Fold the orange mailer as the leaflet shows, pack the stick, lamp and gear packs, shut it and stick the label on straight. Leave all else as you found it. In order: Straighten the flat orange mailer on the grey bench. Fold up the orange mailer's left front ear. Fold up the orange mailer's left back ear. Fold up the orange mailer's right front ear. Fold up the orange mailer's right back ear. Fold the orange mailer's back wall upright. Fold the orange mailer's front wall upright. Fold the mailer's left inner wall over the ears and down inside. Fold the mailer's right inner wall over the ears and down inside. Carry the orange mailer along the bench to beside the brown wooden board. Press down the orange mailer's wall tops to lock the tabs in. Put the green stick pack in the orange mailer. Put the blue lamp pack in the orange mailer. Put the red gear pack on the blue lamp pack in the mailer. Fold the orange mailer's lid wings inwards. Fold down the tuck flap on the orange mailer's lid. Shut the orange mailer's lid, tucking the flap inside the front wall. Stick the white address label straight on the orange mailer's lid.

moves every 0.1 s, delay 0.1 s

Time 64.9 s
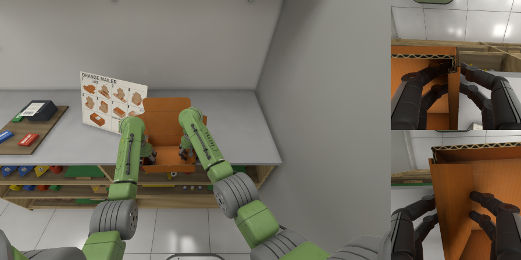C548 R498677363500600500400500500040t519473646i518529647m482530647r482473646e528617292 L443680356500600500400500499003t519507642i518489642m482489642r482508642e449626279 E500548

R503504499t500505500r500505500
R502505500t500499500r500505500
R502505500
R503505499r500505500
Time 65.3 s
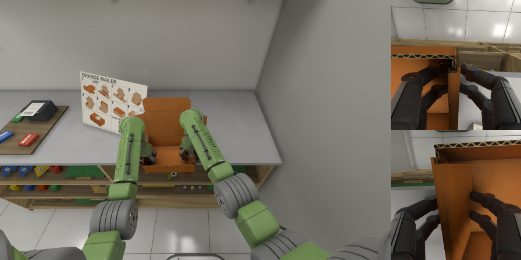C548 R498678363500600500400500500037t519477646i518530646m482530646r482479646e529618292 L443680356500600500400500499003t519507642i518489642m482489642r482508642e449626279 E500548

R503505499t500514496i500482496m500482496r500517494
R503505499t500527489i500464486m500464486r500533483
R502505499t500533482i500454474m500454475r500543471
R499503499t500525486i500467481m500466481r500537475
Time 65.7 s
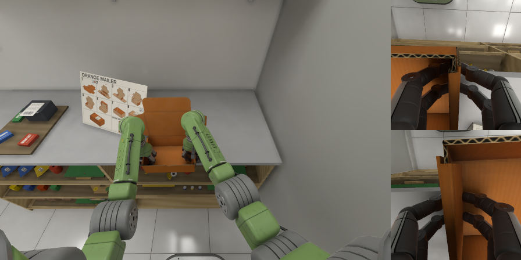C548 R500681363500600500400500500003t519490642i518509640m482510641r482491642e529619292 L442680356500600500400500499003t519508642i518489642m482490642r482508642e448626279 E500548

R498501499t500520488i500476486m500475486r500533478
R499501499
R500501499
R500501499t500519489 Li500531482r500464474
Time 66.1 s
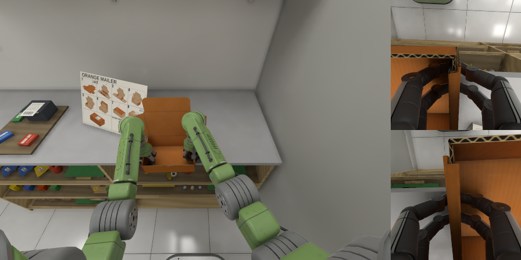C548 R501681363500600500400500500003t519491641i518510641m482511641r482492641e530620292 L442680356500600500400500499003t518508642i518489642m482489642r482508642e449626279 E500548

R501501499
R502501499
hold
R501500499 L502501499
R501493499 L503495499
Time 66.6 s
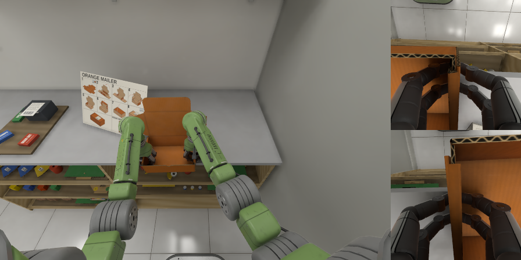C548 R501681363500600500400500500003t519491641i518510641m482511641r482492641e530620292 L443680356500600500400500499003t518507642i518489642m482489642r482508642e449626279 E500548

R504486499 L505488499
R516482499 L516483499
R528483499 L529483498
R538486499 L539485499
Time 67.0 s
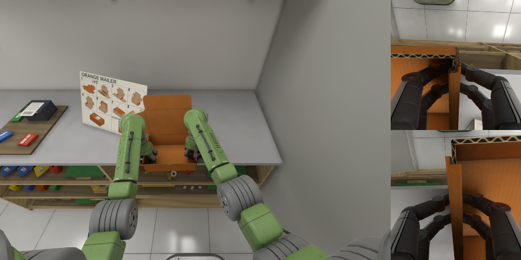C548 R504676362500600500400500500003t519491641i518510641m482511641r482492641e532619290 L446676355501600500400501499003t518507642i518489642m482489642r482508642e450624278 E500548

R543487499 L544487499
R541489500 L542488500
R535490500 L536490500
R526492500 L527492500
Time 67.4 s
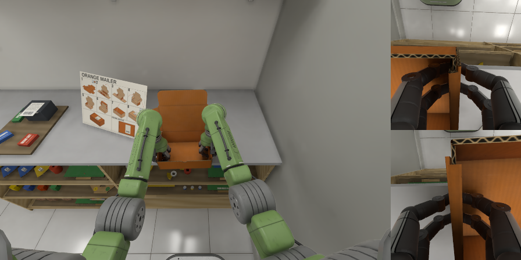C548 R523671363500600500400500500003t519491641i518510641m482511641r482492642e540618288 L464670355500600500400500499003t519507642i518489642m482489642r482508642e456620280 E500548

R517494499 L518495499
R508496499 L509497499
hold
hold
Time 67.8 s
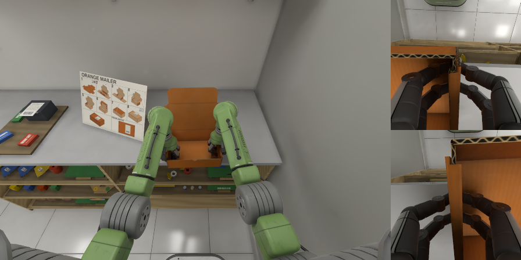C548 R530669363500600500400500501003t519491641i518510641m482511641r482492642e542618287 L471669355500600500400500499003t519507642i518489642m482489642r482508642e458619280 E500548

hold
B500501500
B500503500
B500506500
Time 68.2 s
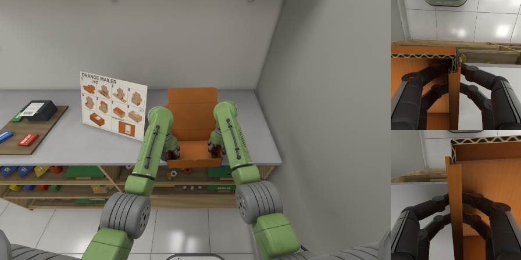C548 R530669363500600500400500500003t519491641i518510641m482511641r482492642e542618287 L471669355501600500400501499003t519507642i518489642m482489642r482508642e458619280 E500548

B500510500
R498499499 B499514500
B499517500
B499521500
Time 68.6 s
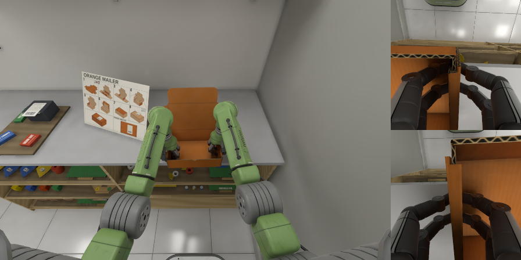C548 R529669363500600500400500500003t519491641i518510641m482511641r482492642e541618287 L471669355500600500400500499003t519507642i518489642m482489642r482508642e456619280 E500548

B499524500
B499527500
B499530500
B499533500
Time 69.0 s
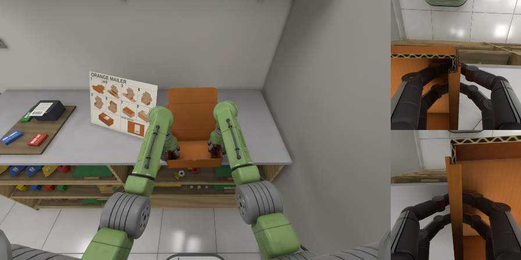C548 R529669363500600500400500500003t519491641i518510641m482511641r482492642e542618287 L471669355500600500400500499003t519507642i518489642m482489642r482508642e458619280 E500548

B499536500
B499539501
B498542501
B498544500
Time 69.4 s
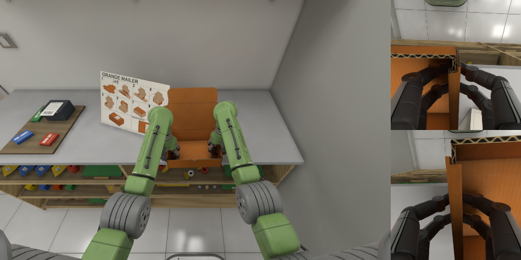C548 R529669363500600500400500500003t519491641i518510641m482511641r482492642e542618287 L471669355500600500400500499003t519507642i518489642m482489642r482508642e457619280 E500548

B498547500
B498550500
Rt500519489i500475487m500473484 B498553500
B498555500
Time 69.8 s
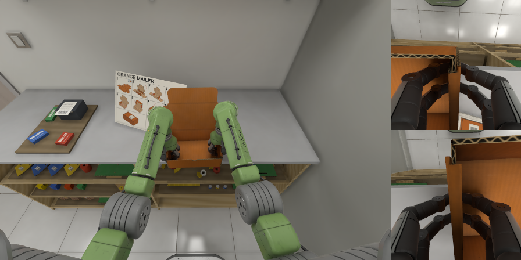C548 R529669363500600500400500500003t519491641i518510641m482511641r482492642e539618287 L471669355500600500400500499003t519507642i518489642m482489642r482508642e454619280 E500548

B498556500
B498558500
B498560500
B498563500
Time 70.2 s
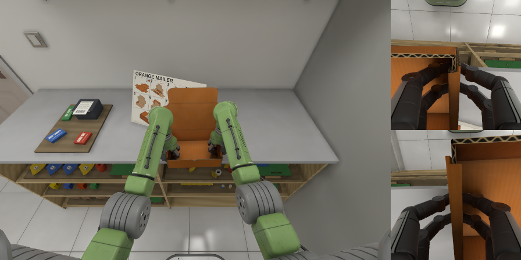C548 R530669363500600500400500500003t519492641i518511641m482511641r482492642e542618287 L471669355501600500400501499003t519507642i518489642m482489642r482508642e458619280 E500548

B498564500
B498565500
B497566501
Lt500480488r500464473 B497568501
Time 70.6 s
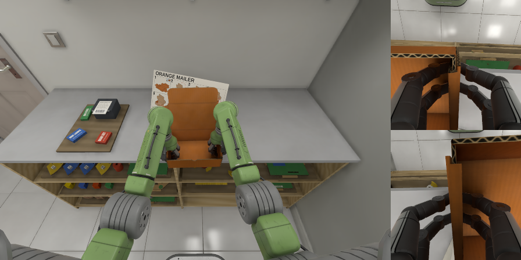C548 R530669363500600500400500500003t519492641i518511641m482511641r482492642e542618287 L471669355501600500400501499003t519507642i518489642m482489642r482508642e458619280 E500548

B498569500
B498569500
B497570500
B497570500
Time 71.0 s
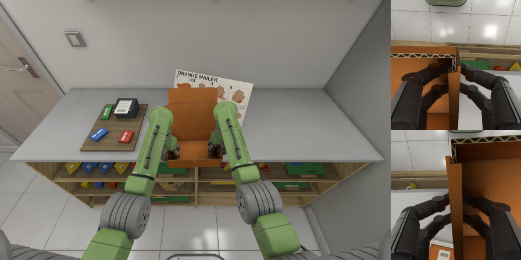C548 R530669363500600500400500500003t519492641i518511641m482511641r482492642e542618287 L471669356501600500400501499003t519508642i518489642m482489642r482508642e458619280 E500548

B498571500
B498571500
L501499499 B497571500
B497570500
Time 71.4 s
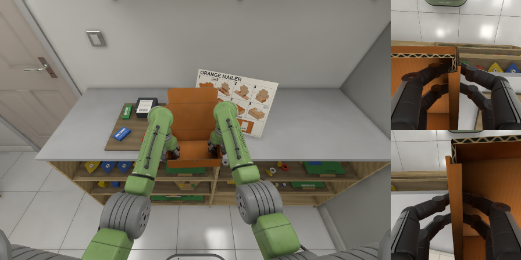C548 R529669363500600500400500500003t519492641i518511641m482511641r482492642e542618287 L471669356501600500400501499003t519508642i518489642m482489642r482508642e458619280 E500548

B497570501
B498569500
B498568500
B498568500
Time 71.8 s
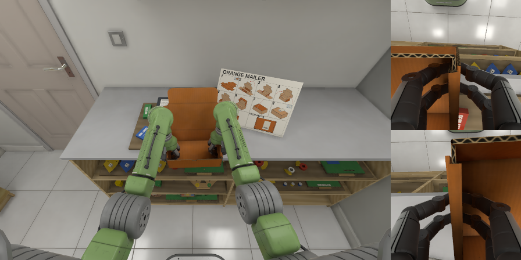C548 R530669363500600500400500500003t519491641i518510641m482511641r482492642e543618287 L471669356501600500400501499003t519508642i518489642m482489642r482508642e458619280 E500548

B497567501
B497566500
B497564500
B498563500
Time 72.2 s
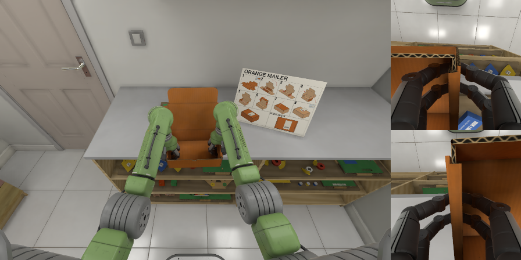C548 R530669363500600500400500500003t519491641i518510641m482511641r482492642e539618287 L471669355501600500400501499003t519508642i518489642m482489642r482508642e455619280 E500548

B498561500
B498559500
B498557500
B498554500
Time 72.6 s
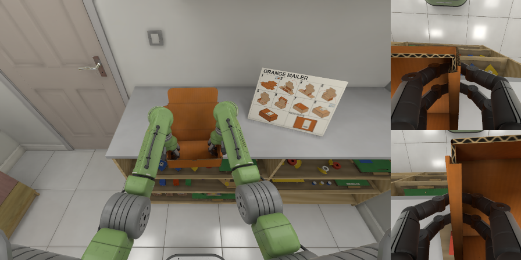C548 R530669363500600500400500500003t519491641i518510641m482511641r482492642e543618287 L471669355501600500400501499003t519508642i518489642m482489642r482508642e458619280 E500548

B498552500
B498550501
B498548500
B498545500
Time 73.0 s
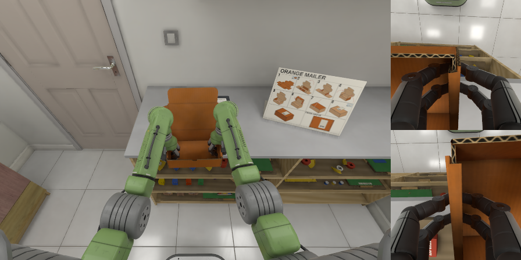C548 R530669363500600500400500500003t519491641i518510641m482511641r482492642e540618287 L471669355501600500400501499003t519508642i518489642m482489642r482508642e456619280 E500548

B499543500
B499539500
B499536500
B499534500
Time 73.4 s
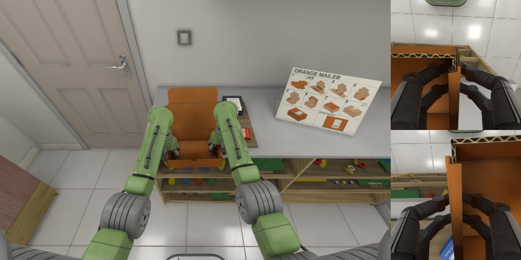C548 R530669363500600500400500500003t519491641i518510641m482511641r482492642e541618287 L472669355501600500400501499003t519508642i518489642m482489642r482508642e457619280 E500548

B499531500
B499527500
B499524500
B499521500
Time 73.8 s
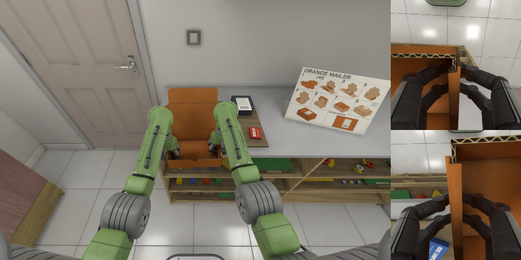C548 R530669363500600500400500500003t519491641i518510641m482511641r482492642e543618287 L471669355501600500400501499003t519508642i518489642m482489642r482508642e459619280 E500548

B499518500
B499514500
B499510500
B500507500
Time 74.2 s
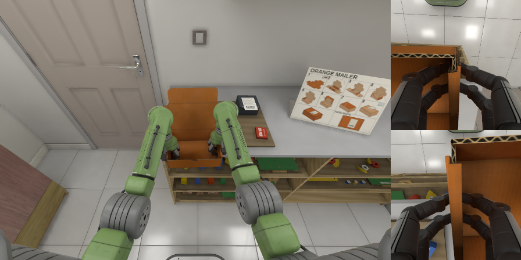C548 R530669363500600500400500500003t519491641i518510641m482511641r482492642e543618287 L472669355501600500400501499003t519508642i518489642m482489642r482508642e459619280 E500548

hold
hold
hold
Lm500532480r500463472
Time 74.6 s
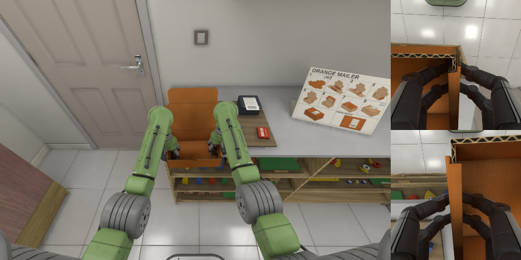C548 R530669363500600500400500500003t519491641i518510641m482511641r482492642e543618287 L471669355501600500400501499003t519508642i518489642m482489642r482508642e458619280 E500548

hold
hold
L499499499500500500500
R500499499 B504500500
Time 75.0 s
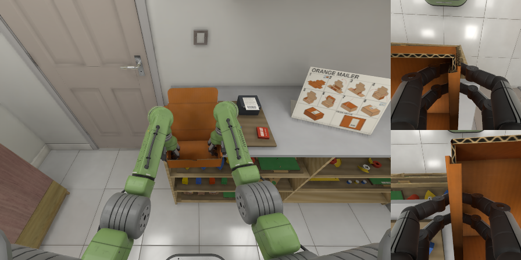C548 R530669363500600500400500500003t519491641i518510641m482511641r482492642e542618287 L471669355500600500400500499003t519508642i518489642m482489642r482508642e458619280 E500548

B512500500
L501500500 B520501500
B528501500
B535501499
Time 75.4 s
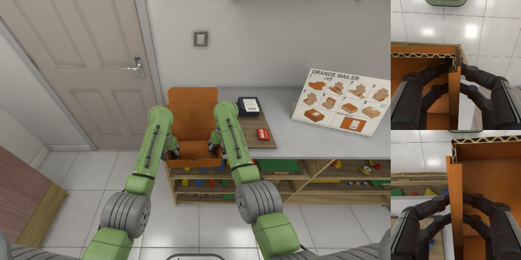C548 R530668364500600500400500500003t519492641i518511641m482511641r482493642e542618290 L471668357500600500400500499003t519508642i518489642m482489642r482508642e458619283 E500548

B541501499
B546502499
B549502500
B551502500
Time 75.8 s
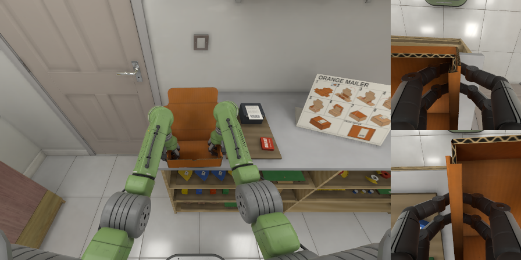C548 R530669363500600500400500500003t519492641i518511641m482511641r482493642e542618291 L471669356500600500400500499003t519508642i518489642m482489642r482508642e458618284 E500548

B552502499
B552502499
B550501499
B548501500
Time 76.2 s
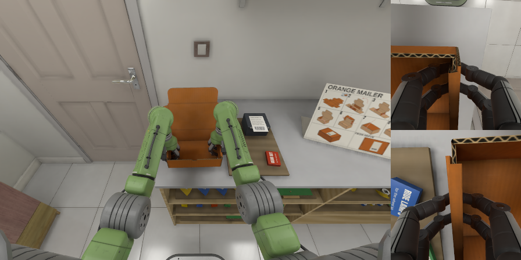C548 R530669363500600500400500500003t519492641i518511641m482511641r482493642e543618290 L471669355500600500400500499003t519508642i518489642m482489642r482508642e458618283 E500548

B543501500
B538501499
B532501499
B524501500
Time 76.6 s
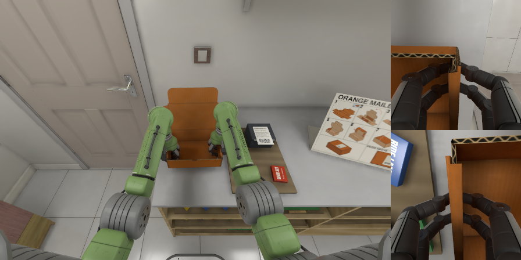C549 R530669362500600500400500500003t519492641i518511641m482511641r482493642e542618287 L471669355500600500400500499003t519508642i518489642m482489642r482508642e458618280 E500548

B516501500
B508501500
hold
hold
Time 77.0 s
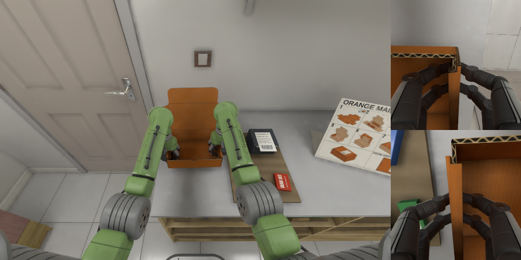C549 R530669362500600500400500500003t519492641i518511641m482511641r482493642e542618285 L471669354500600500400500499003t519508642i518489642m482489642r482508642e458618278 E500548

hold
hold
hold
R500509507500501500500 L500506506500501500500
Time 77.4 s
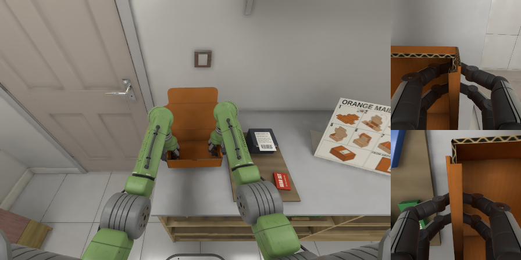C548 R530669363500600500400500500003t519492641i518511641m482511641r482493642e542618288 L471668356500600500400500499003t519508642i518489642m482489642r482508642e458619281 E500548

R500517512500502500500 L500511510
R500521514501502500500 L499515514500502500500
R500521513501502500500t500520488i500476487r500531479 L499518516500503500500
R500518508 L499517513
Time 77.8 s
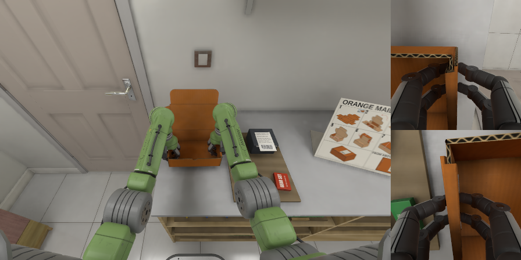C548 R530677368500600499400500502003t519491642i518510641m482512641r482493642e542619293 L471674361500600499400500501003t519507642i518488643m482489642r482508642e459620286 E500548

R500513502 L500513508501502500500t500481489i500533480m500533479
R500507498 L500511503
L500509499
L500505499
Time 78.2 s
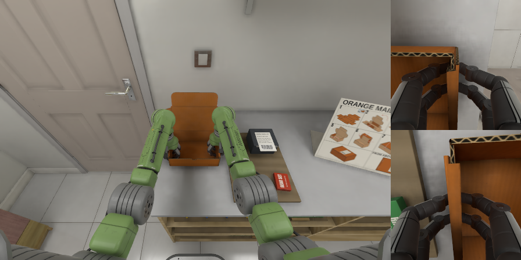C548 R530681370499600500400499503003t519492641i518511641m482511641r482493642e542620293 L471680364500600499400500502003t519507642i518489643m482489642r482508642e459621288 E500548

hold
hold
Rt500510494i500487494m500485493r500517490 Lt500490495i500517492m500518491r500479488
Rt499500500i500499500m500499500r500501500 Lt500501500i500501500m500501500r500499500
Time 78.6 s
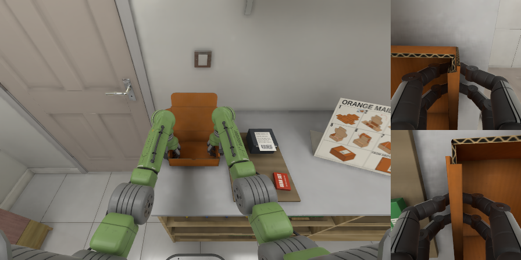C548 R530681370499600501400499504003t519492641i518511642m482512641r482493642e542620294 L471680365501600500400501502003t519508643i518489643m482489642r482508642e459621289 E500548

Rt500499500i500501500m500501500r500499500 Li500499500m500499500r500501500
Rt500499500i500501500m500501500r500499500 Lt500501500i500499500m500499500r500501500
Rt500499500i500501500m500501500r500499500 Lt500501500i500499500m500499500r500501500
Rt500498500i500502500m500502500r500498500 Lt500502500i500498500m500498500r500502500
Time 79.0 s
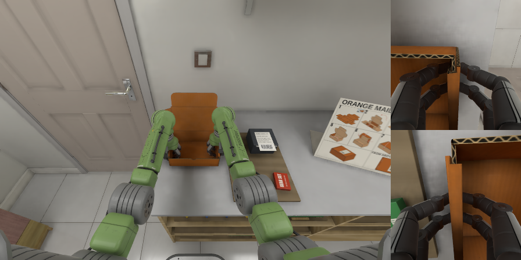C548 R530681370499600501400499503007t519490642i518513642m482514642r482490642e542621294 L471681365501600500400501503007t519510643i518486643m482487643r482510643e459621289 E500548

Rt500491502i500508502m500508502r500489502 Lt500509502i500493502m500492502r500509502
Rt500488503i500512504m500512504r500486503 Lt500511503i500489503m500489503r500512503
R501499498t500490503i500510504r500489503 Lt500509503i500491503m500491503r500510503
Rt500494502m500506503r500494502 Lt500505502i500492503m500494503
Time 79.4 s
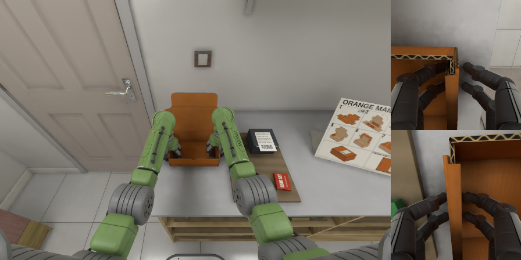C548 R530681370500600500400500503026t518479644i518521644m482522644r482479645e542621293 L471681364500600500400500503024t519519645i518480645m482479645r482519645e459622288 E500548

Ri500505502m500505502r500497501 Li500494502m500495502
Rt500498501i500505502m500504502r500498501 Li500494502m500496502
Ri500505502m500504502 Lt500501500
Ri500505502m500504502 Lm500496501
Ri500505502m500504502 Lr500501501
R499497500m500504501 L501497503500499500500i500496501
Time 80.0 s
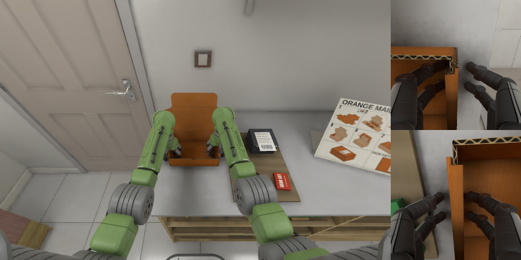C548 R530681370499600500400499503034t518475646i518525646m482525647r482475646e542621293 L471681365501600500400501503032t519523647i518475647m482475647r482522646e459622288 E500548

R498487502499498499500m500504501 L502490511
R498473503i500501500m500501500 L502477515500499501500i500501500m500501500
R500460502500499500500i500498499m500498499 L502463513i500504499m500504499
R504457495500499500500i500497499m500497499 L498456504500499500500
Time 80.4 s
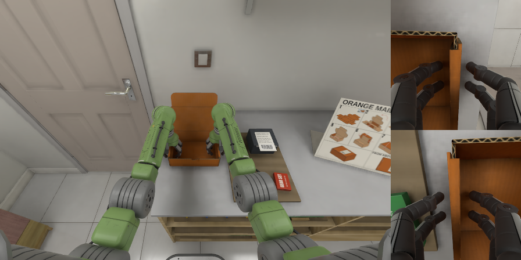C548 R529675370500600500400500502038t518475646i518529648m482529648r482475646e542618294 L471676368500600500400500502035t519523646i518472648m482473647r482524647e459618292 E500548

R508462488 L493458493i500503499
R510476485 L490472486m500501500
R509492487 L490490486
R507502491 L492501490
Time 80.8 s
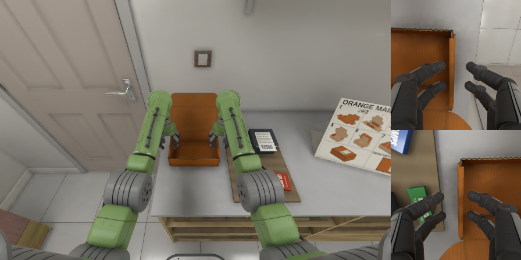C548 R533660367500600500400500501035t518475646i518526647m482526647r482475647e543612291 L469659367500600500400500501031t519523646i518476646m482476646r482524647e458611291 E500548

hold
hold
hold
hold
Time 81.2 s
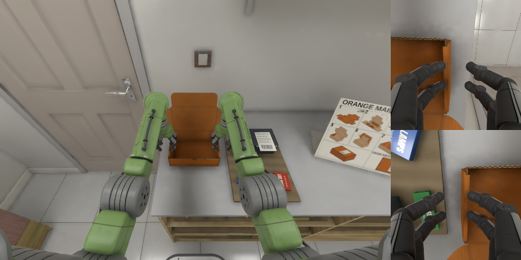C548 R534661365500600499400500501035t518475646i518526647m482526647r482475647e544613290 L467660365500600499400500501031t519523646i518476646m482476647r482524647e457611290 E500548

hold
L500500498
R500499497 L500500498
R500498496 L500499498
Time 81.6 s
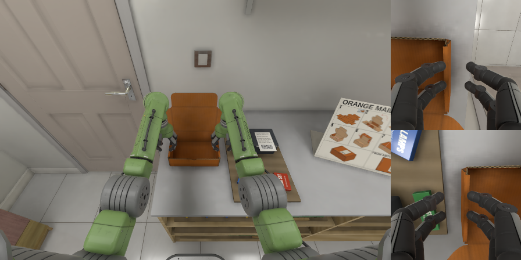C548 R534661365500600499400500501035t518475646i518526647m482526647r482475647e544613290 L467661365500600499400500501031t519523646i518476646m482476647r482524647e457611290 E500548

hold
hold
hold
R501500498 L499500499
R502501498 L498501500
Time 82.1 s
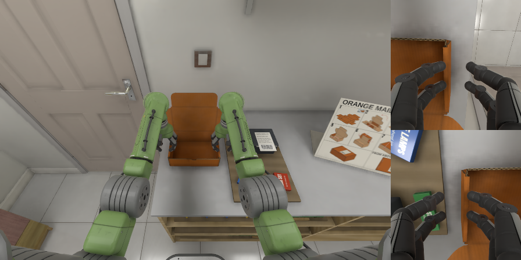C548 R534660364500600499400500501035t518475646i518526647m482526647r482475647e544613289 L467660365500600499400500501031t519523646i518476646m482476647r482524647e457611290 E500548

R502504499 L499504500
R501507499 L500507499
R500509499 L500509498
R500512499 L499512498
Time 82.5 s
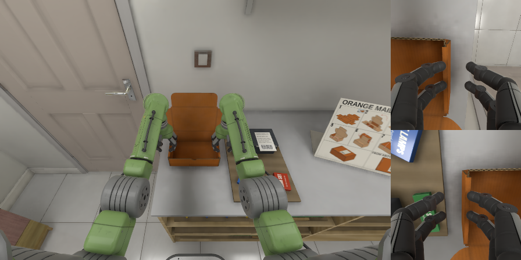C548 R534662365500600500400500501035t518475646i518525646m482525646r482475647e544614290 L467662366501600500400501501030t519523646i518477646m482477646r482524647e457613290 E500548

R501514499 L499514499
R501515499 L498516499i500500501
R502515499 L498516499m500498503
Li500499502m500497503
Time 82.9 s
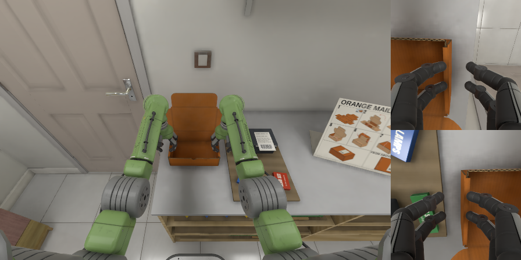C548 R534663367498600501400498501034t518475646i518525645m482524645r482475647e544615292 L467663368502600502400502501030t519523646i518477645m482478645r482524647e457613292 E500548

Ri500501502m500502502
R502512499 L497514499498500502500m500497503
R502508499 L497510499i500498503m500496504
R501504499i500501502 L498505499
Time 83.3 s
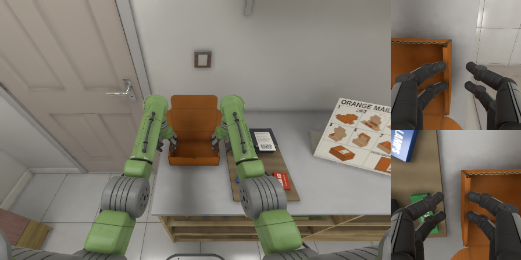C548 R534663366498600501400498501035t518475646i518525646m482525646r482475647e544615292 L467663367502600502400502501030t519523646i518477646m482478645r482524647e457613292 E500548

R501498499499500498500i500501502m500501502 L498500499
R501493499 L499495498
R500493499 L500495498m500497502
Ri500499500 L500496498i500501499m500499500
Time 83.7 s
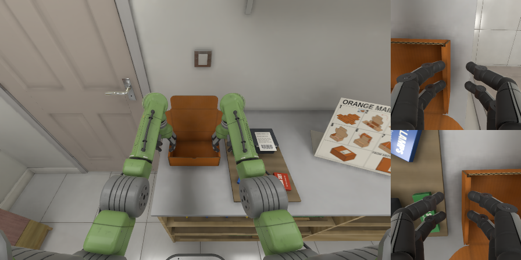C548 R535661365499600500400499501036t518475646i518527648m482527648r482475647e544613289 L467661365501600500400501501032t519523646i518475648m482475648r482524647e457612290 E500548

Ri500499499m500499499 Lm500502498
Ri500499499
R500497499t500497500i500502499m500502499r500497500 L500498498i500501499
R502491501t500492500i500508499m500508499r500492500 L497491500500502499500
